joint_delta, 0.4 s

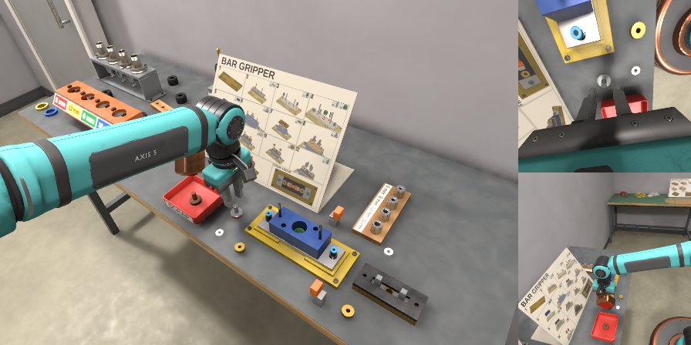R joints 16 -5 113 0 72 -89, 572 -145 64, 0 1 -100, -96 29 0, 28. Camera 90 -457 666, 66 32 -68, 37 -93 -9

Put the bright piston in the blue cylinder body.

R500501504497494501500
